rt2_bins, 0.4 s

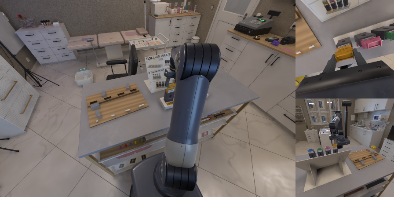R 521 -213 1076, 0 0 -100, 0 -100 0, 53. Base. Head -18 48. Camera 16 128 1575, 64 -21 -74, -32 -95 0

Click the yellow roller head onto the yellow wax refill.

0 128 128 126 128 128 128 155 128 128 128 128 128
